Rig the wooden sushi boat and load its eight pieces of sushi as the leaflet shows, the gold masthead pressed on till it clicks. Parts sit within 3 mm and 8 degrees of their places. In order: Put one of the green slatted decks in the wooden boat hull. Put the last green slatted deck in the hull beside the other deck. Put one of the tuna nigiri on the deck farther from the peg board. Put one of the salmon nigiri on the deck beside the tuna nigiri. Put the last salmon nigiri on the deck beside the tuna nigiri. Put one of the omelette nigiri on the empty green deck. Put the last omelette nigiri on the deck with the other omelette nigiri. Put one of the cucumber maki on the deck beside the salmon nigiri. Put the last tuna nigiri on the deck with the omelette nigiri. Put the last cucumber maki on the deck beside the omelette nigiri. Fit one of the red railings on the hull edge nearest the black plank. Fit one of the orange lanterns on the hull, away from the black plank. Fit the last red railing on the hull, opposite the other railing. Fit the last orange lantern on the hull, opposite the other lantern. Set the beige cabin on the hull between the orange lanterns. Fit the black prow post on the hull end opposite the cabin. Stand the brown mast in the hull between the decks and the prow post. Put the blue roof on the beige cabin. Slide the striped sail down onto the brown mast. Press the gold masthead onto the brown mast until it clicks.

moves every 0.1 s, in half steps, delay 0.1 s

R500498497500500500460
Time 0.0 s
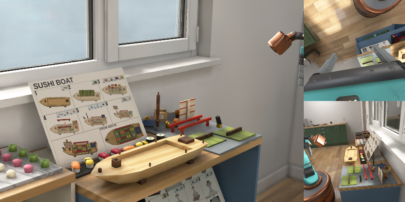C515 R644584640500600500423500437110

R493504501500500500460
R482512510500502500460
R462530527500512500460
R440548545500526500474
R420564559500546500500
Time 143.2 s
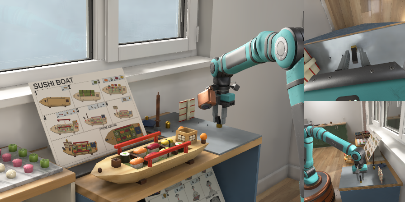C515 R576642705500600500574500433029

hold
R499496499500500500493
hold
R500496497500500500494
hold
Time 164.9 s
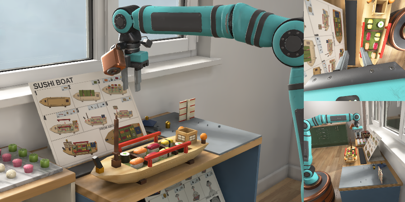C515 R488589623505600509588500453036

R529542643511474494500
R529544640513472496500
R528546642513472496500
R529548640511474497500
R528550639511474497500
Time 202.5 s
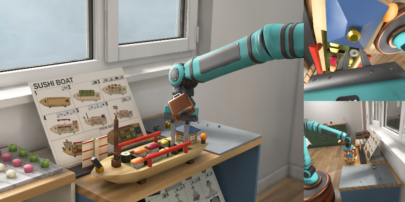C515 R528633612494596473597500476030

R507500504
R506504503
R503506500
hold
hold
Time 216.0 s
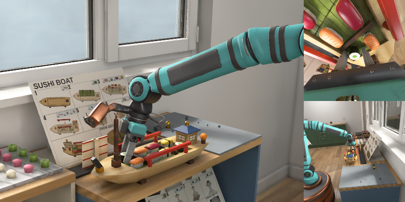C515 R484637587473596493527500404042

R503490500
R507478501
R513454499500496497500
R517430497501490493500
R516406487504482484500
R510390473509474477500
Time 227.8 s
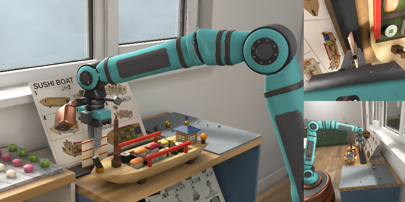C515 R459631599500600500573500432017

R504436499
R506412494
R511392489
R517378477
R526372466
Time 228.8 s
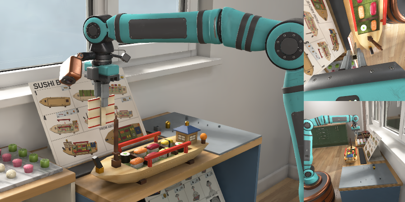C515 R467592588500600500572500431017

R554400424
R554422427
R548448435
R534482452
R523506469
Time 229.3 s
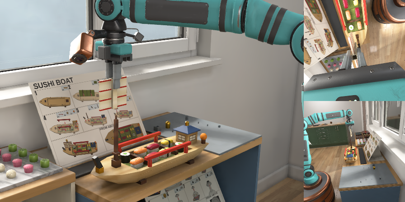C515 R477576574500600500572500431017

R511514486
R507510496499502501500
R504502499
hold
R504498499500500500500
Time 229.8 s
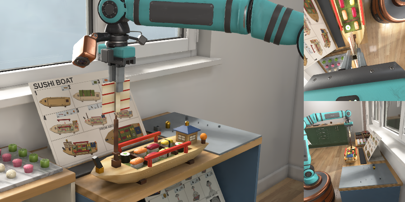C515 R478578572500600500571500430017

hold
R503498500
R501504499500502500500
R501510499501504499500
R501518499
R501524499
R503526500
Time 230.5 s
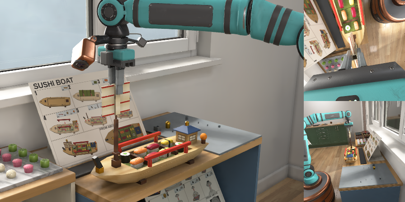C515 R478580572501600500570500429017

R503526500
R503522500
R503518500
hold
hold
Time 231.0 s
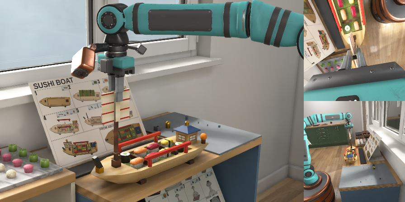C515 R478585572501600500570500429017

hold
R503498500
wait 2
R503512500
R503528500
R503552500
R503568500
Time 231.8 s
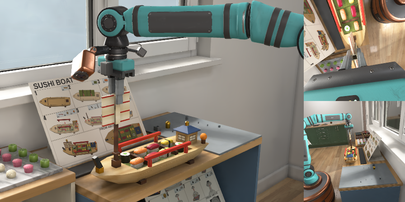C515 R478588572501600500570500429017

R504582499
R504586499
R504578499
R503562500
R503542500
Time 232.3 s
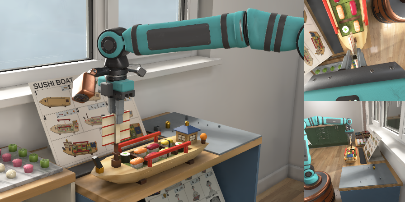C515 R478603572501600500570500429017

R503528500
hold
hold
hold
R503500500500500500525
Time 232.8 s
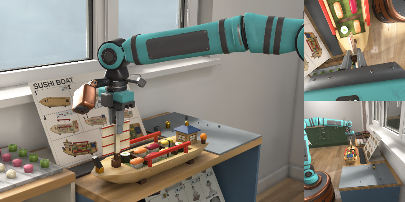C515 R478610572501600500570500429017

hold
hold
hold
R503494500
R503478500
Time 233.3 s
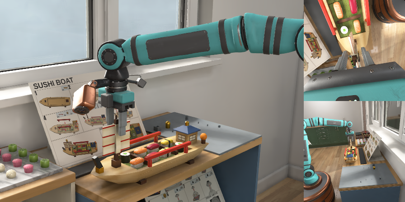C515 R478610572501600500570500429042

R503458500
R501430499
R503410503
R511420523
R521444550
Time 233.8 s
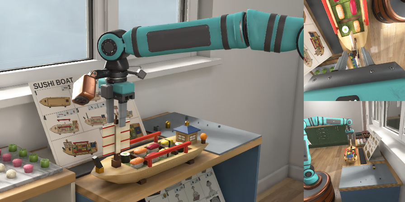C515 R478601572501600500570500429042

R533482585
R542512611500498500500
R547530628500496500500
R550538636
R552540637501494501500
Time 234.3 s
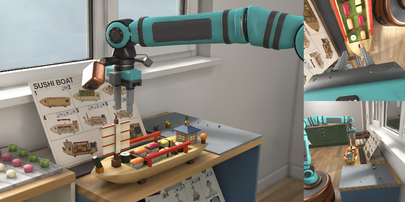C515 R484597588501600500571500429042

R552542637501494501500
R552542637501494501500
R553542636501494499500
R552542637501494499500
R552544637501494499500
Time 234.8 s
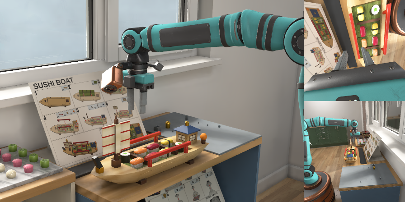C515 R493606615500600500574500432042

R552542637500494500500
R552542637500494500500
R550542636501494501500
R550542636503492500500
R550542636
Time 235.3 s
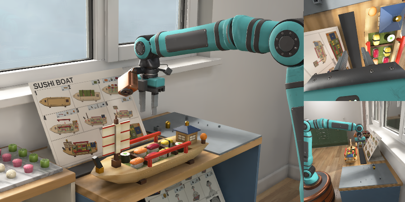C515 R503615643500600499576500435042

R550542636501494499500
R550542636500494500500
R550542636500494500500
R552542637500494500500
R550542636501494499500
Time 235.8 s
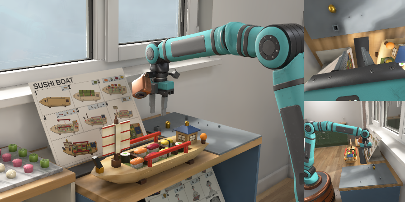C515 R512624670500600499579500439042

R549544632
R546546623503496500500
R536546596
R525542565
R514528534
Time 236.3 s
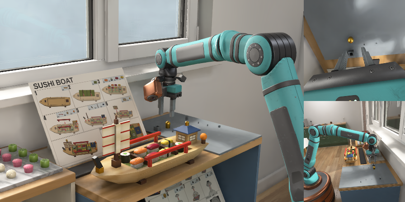C515 R521633696500600499581500442042

hold
hold
hold
R499498499
hold
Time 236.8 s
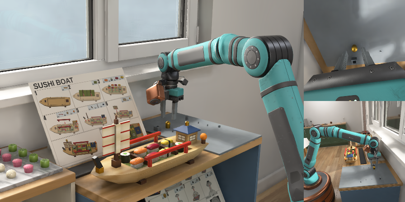C515 R523637701500600500581500442042

hold
hold
R499496496
hold
R497496497
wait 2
R500496497
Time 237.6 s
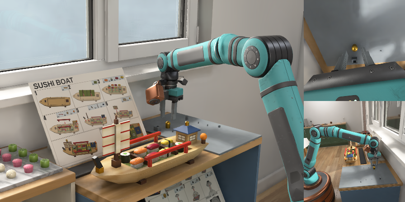C515 R522637701500600500581500442042

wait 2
R500506497
R501518496
R501532496
R501540499
R501536499
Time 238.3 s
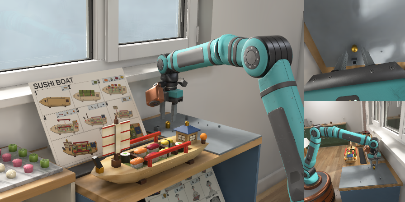C515 R522639700500600500581500442042

R500528500
R500516497
hold
hold
hold
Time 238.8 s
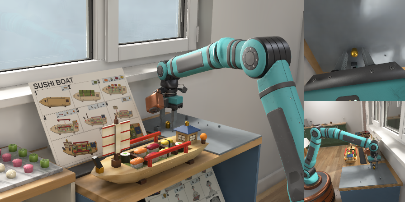C515 R523645700500600500581500442042

hold
R501498499500500500460
R501498499500500500460
R500498497500500500460
R500496497
hold
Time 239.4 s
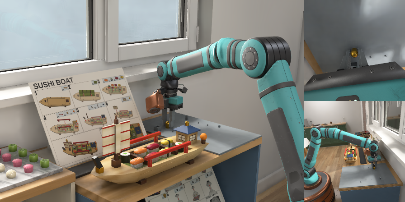C515 R523645700500600500581500442021

hold
R499488496
R499474493
R495458469
R489444435
R482440399
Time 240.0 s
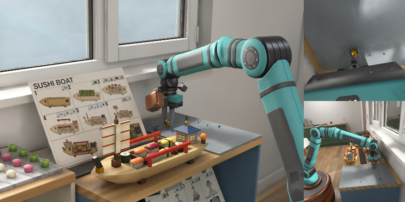C515 R522643699500600500581500442021

R477440377500498500500
R475444364
R474446360500496500500
R472446358
R472448358499496501500
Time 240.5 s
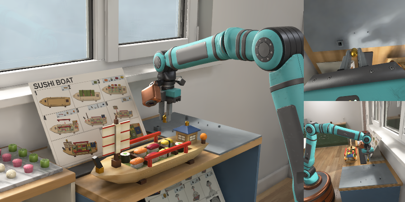C515 R518632677500600501582500442021

R471448360497496500500
R470446361
R467446361499496499500
R464446364500496500500
R461446364500496500500
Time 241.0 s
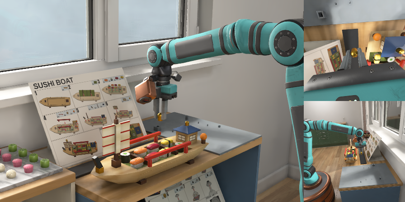C515 R512621649500600500583500445021

R457444365499496501500
R454444365499496501500
R451444368499496501500
R448444371499496501500
R446442371499496501500
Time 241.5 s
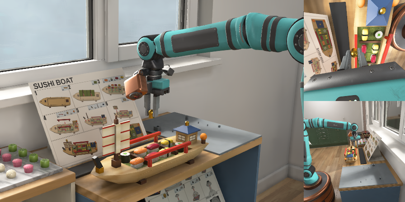C515 R504611622500600501585500447021

R444442372499496501500
R440442374499496501500
R438440375499496501500
R434440377500496500500
R434444379
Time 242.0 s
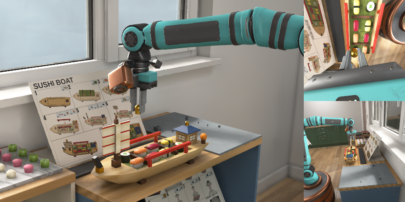C515 R492600597500600501586500449021

R433446381
R441460395497498500500
R455480418
R473496448
R487502473
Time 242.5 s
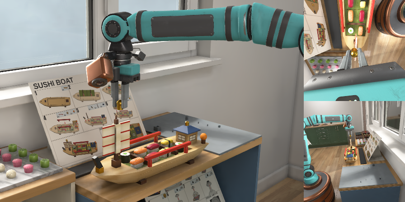C515 R480591575500600501587500451021

hold
hold
hold
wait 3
R506498500
R507498501
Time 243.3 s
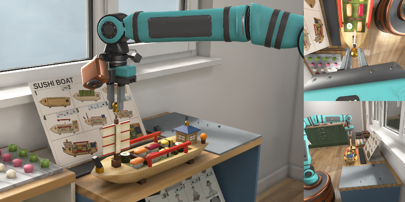C515 R478592571500600500587500451021

hold
R504496501
hold
hold
R501504499500502500500
R501512499500504500500
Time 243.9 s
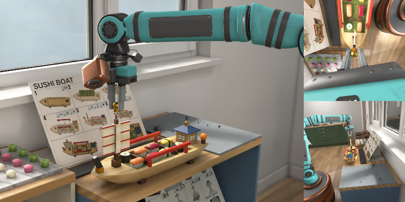C515 R479592572500600500587500451021

R501518499
R501518499
R501518499
R503518500
R503518500
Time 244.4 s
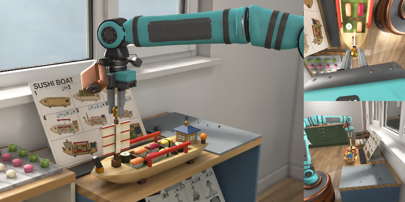C515 R478595571500600500586499449021

R503520500
R503522500
R503526500
R503524500
R503526500
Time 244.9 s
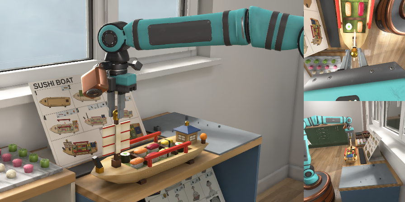C515 R478597571500600500586500449021

R500526500501500499500
R500526500
R500516500
R501506499
R501498499
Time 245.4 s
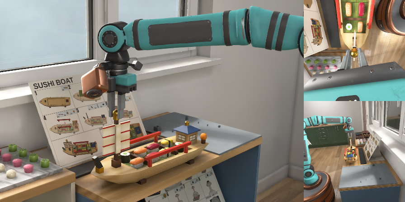C515 R478598571500600501586500449021

R503492500
R504490499
R504488499
hold
hold
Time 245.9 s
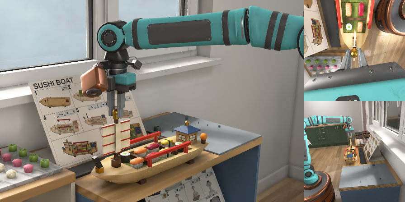C515 R478597571501600500586500449021

hold
hold
R503500500
R503504500
R503506500
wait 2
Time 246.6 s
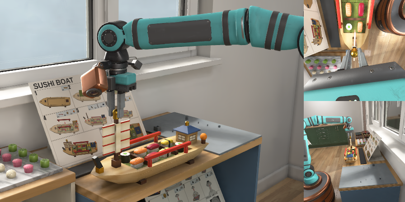C515 R478597571501600501586500449021

hold
R503498500500500500540
R503498500500500500540
R503498500500500500540
R503498500500500500522
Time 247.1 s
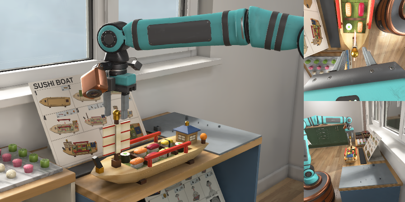C515 R478598571501600501586500449059

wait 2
R503496500
R504484499
R504468499
R503444497
R501428493
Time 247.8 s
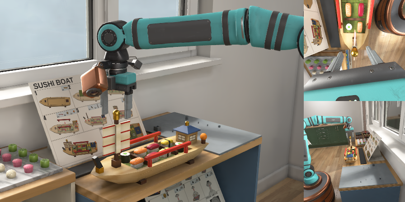C515 R478596571501600500586500449070

R499420482
R495422466
R490430448
R486438432
R485450416
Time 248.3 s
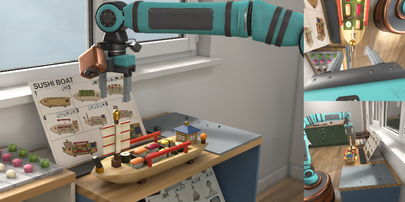C515 R477582567501600501586500449070

R484458407
R485470416
R488478436
R493486462
hold
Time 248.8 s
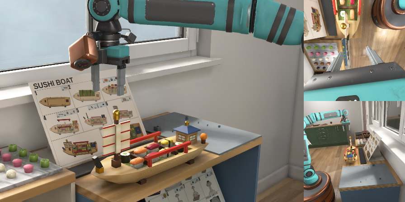C515 R474574551501600501586500449070

hold
hold
hold
R513504510499500501461
R525512520499502501500
